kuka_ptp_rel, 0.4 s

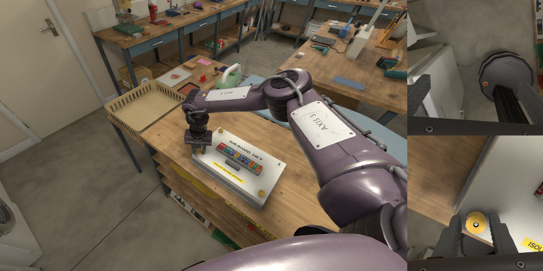R joints 87 20 -119 64 -61 10 -18, 575 -173 951, 0 -1 -100, -43 -90 1, 34. L joints 4 127 -8 117 -69 32 132, 367 431 1220, 0 0 -100, 22 -98 0, 110. Torso joints 888. Base. Head -21 49. Camera 129 -26 1596, 61 -23 -75, -35 -94 0

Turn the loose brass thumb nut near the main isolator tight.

R: PTP_REL {A1 4.13, A2 -1.40, A3 -6.65, A4 2.08, A5 3.78, A6 4.77, A7 -45.41}
L: PTP_REL {A1 0.45, A2 0.73, A3 0.51, A4 -0.29, A5 -0.63, A6 1.16, A7 -0.31}
SET_torso({t1 -7.8})
